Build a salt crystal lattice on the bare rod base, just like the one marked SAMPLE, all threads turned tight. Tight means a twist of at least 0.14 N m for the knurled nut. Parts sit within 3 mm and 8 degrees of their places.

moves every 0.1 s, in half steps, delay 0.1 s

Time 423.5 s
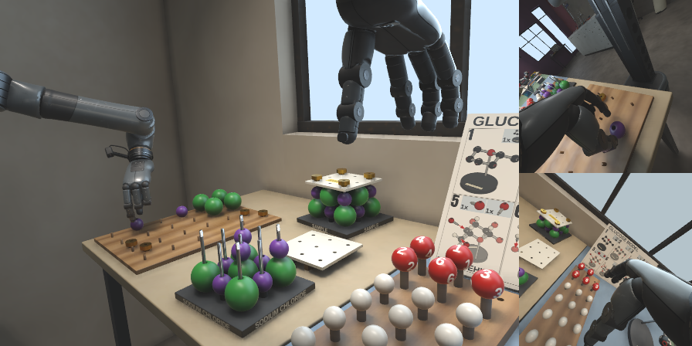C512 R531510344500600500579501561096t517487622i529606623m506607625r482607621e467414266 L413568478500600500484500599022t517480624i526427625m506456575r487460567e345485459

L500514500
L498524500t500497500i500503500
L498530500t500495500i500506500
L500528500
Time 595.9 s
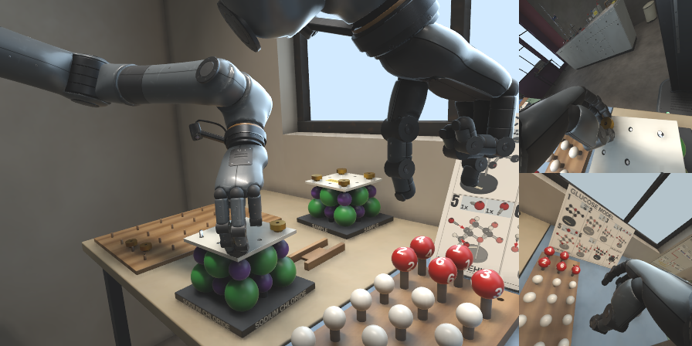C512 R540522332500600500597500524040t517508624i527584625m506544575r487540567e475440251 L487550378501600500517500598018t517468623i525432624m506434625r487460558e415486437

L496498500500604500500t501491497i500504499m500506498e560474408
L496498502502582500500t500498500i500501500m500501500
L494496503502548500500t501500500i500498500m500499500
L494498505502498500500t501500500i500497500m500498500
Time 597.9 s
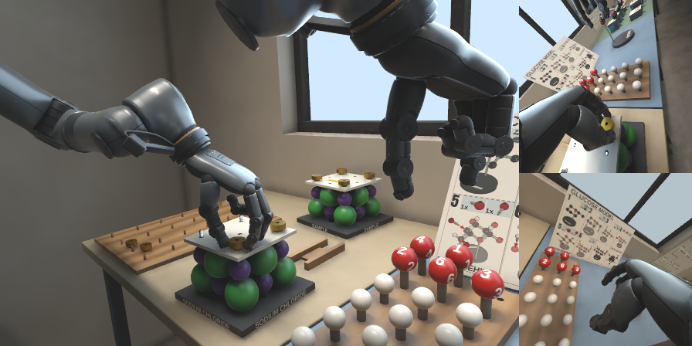C512 R540522332500600500597500524040t517508624i527584625m506544575r487540567e475440251 L486550378500600500401500513021t517470623i525431625m506432624r487460566e394507440

Li499509498m500506499r500500497
Lr500500497
L500500500502512498500t502490497i499507498m500502499
L500500500500534500500r500500497
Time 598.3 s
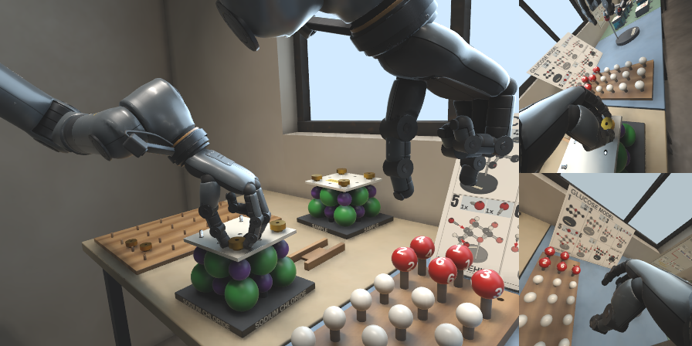C512 R540522332500600500597500524040t517508624i527584625m506544575r487540567e475440251 L486550378499600500401500510017t516468623i525433625m506436624r487460562e394508440

L500500500500562500500
L500500500500588500500r500499497
L500500502498600500500t502488496m500503499
L500500502498598502500t502487496i499509498m500504499r500499498
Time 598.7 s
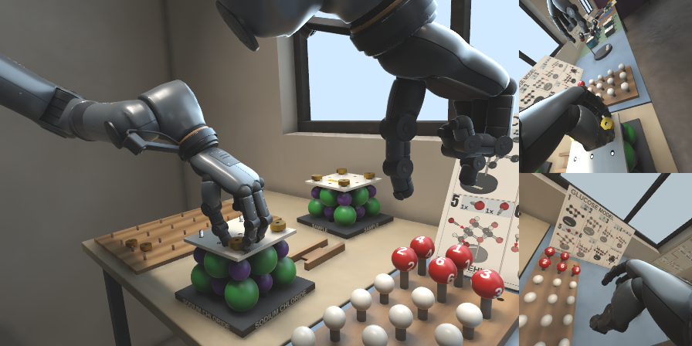C512 R540522332500600500597500524040t517508624i527584625m506544575r487540567e475440252 L486550378500600501414499551018t517468623i525432624m506436623r487460559e396499446

L500498502500594500500t502485496i499510498m500505499r500499499
L500498500500596500500t502486496r500499499
L498498500500600502500m500506498r500499499
L498498498498606502500i499511497
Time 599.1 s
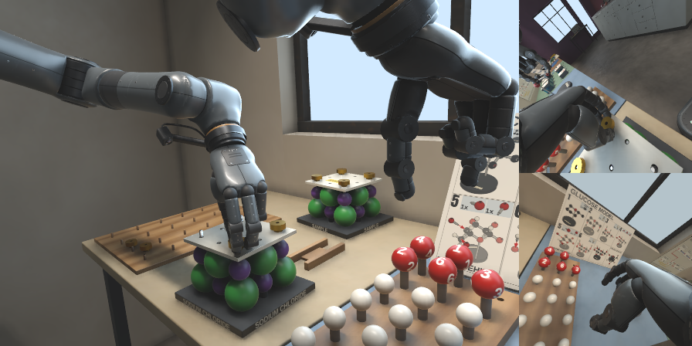C512 R540522332500600500597500524040t517508624i527584625m506544575r487540567e475440251 L487550378501600501469499595017t517467623i525432625m506435624r487458557e407486446

L498498498498610502500
L498498498500614500500
L496498500502612500500t502488496i499509498m500505498
L496496500502594500500t501495498i500503499m500502499
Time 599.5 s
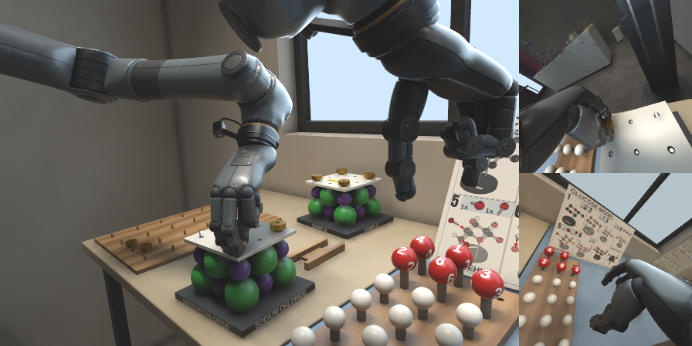C512 R540522332500600500597500524040t517508624i527584625m506544575r487540567e475440251 L487550378500600499547500588017t516468623i525432625m506436624r486457556e422485430

L496496500502568500500t501500500i500499500m500499500
L496496502502522500500t501500500i500498500m500498500e510488481
L496498504502474500500t500500499i500497500m500497500
L498500504502430500500t500500499i500496500m500497500
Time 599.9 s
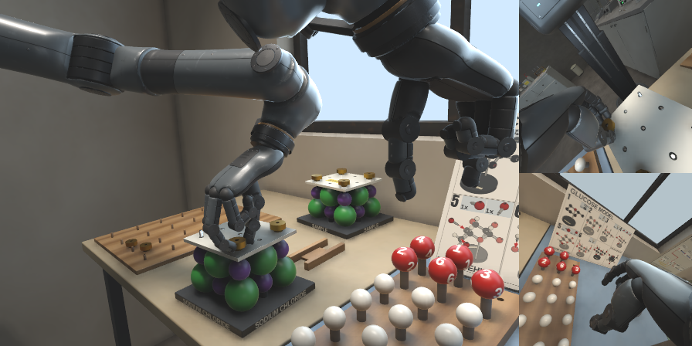C512 R540522332500600500597500524040t517508624i527584625m506544575r487540567e475440251 L487550377500600499583501556021t516471624i525432624m506435624r486457556e429482417

L498500502502404500500i500498500m500497500e446518591
L498500502500414500500i500501500m500499500
L498500500498440500500
L500500500498456498500
